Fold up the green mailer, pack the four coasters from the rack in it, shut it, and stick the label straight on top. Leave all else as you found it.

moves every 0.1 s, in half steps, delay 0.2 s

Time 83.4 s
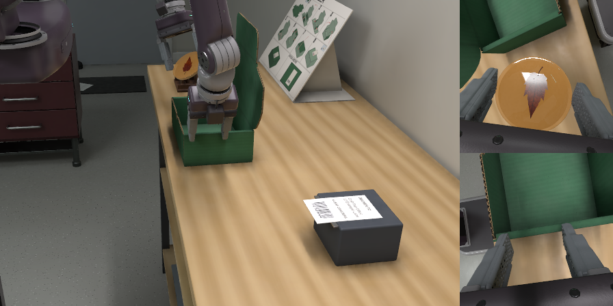C526 R490624529491590543598500521061e473506501 L475609602523589460408533521091e440492614

L548516369457466529500
L551516369457466529500
L549520373458468528500
L537544396472480516500
L521572421
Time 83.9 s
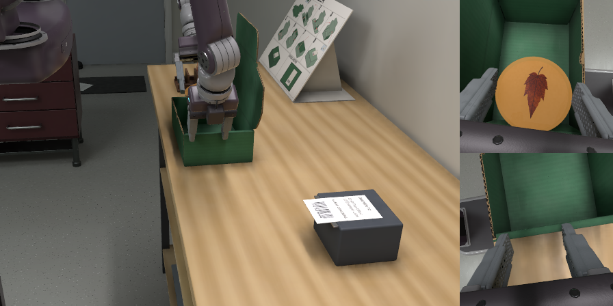C526 R490624529491590543598500521061e473506501 L488614567514574434402503483091e456507601

L510586444
L506588461
L503568479
L499542493
L497524500
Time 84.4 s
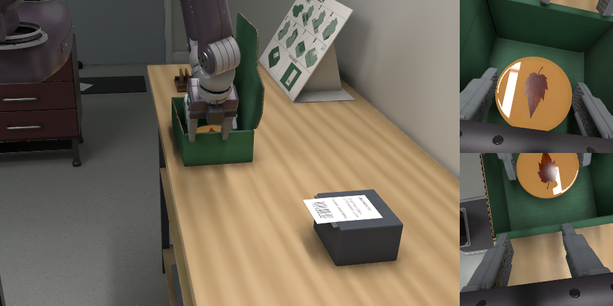C526 R490624529491590543598500521061e472506501 L492635552514571431402500480091e462528592

L498516501500498500500
L498512501
hold
hold
L498506501
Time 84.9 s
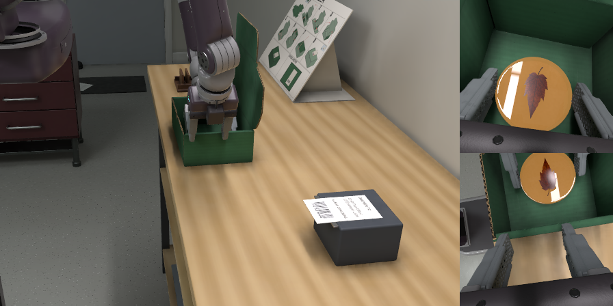C526 R490624529491590543598500521061e473506501 L492638552514570430402499479091e462532592

L498500501503500497510
hold
L500494500
L497478500
L495458504
L492430528
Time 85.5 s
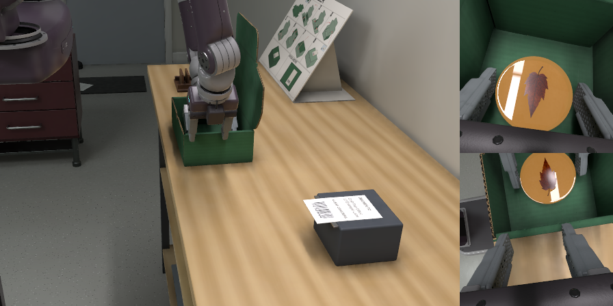C526 R490624529491590543598500521061e473506501 L492637552515571431402500479094e462529592

L486410557
L479410579502502499500
L473422594506506498500
L464446602519518486500
L454466606537530473500
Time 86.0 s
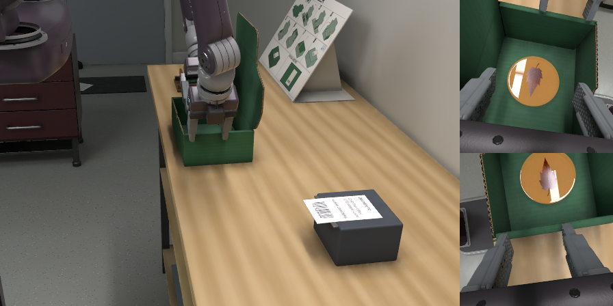C526 R490624529491590543598500521061e473506501 L488615569516572432402503480094e455509603

L450478604547538465500
L450484601549542465500
L450486601549540465500e450450525
L454484603551540464500e447456524
L467488602552540463500
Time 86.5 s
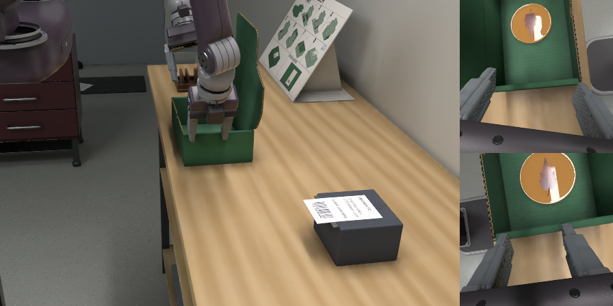C526 R490624529491590543598500521061e473506501 L477609594522586455406532515094e441493612

L478494600554540464500
L490496599552540466500
L497498600551540464500
L498496599551540464500
L500494598552538463500
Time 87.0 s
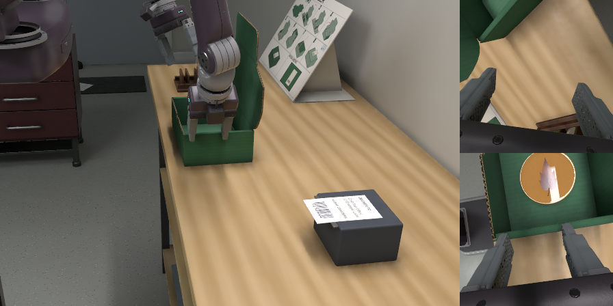C526 R490624529491590543598500521061e473506501 L471607624546588487440542568094e424492616

L500494598551538461500
L501496602548536464500
L497506610534524476500
L497524616519512486500
L514558593510504494500
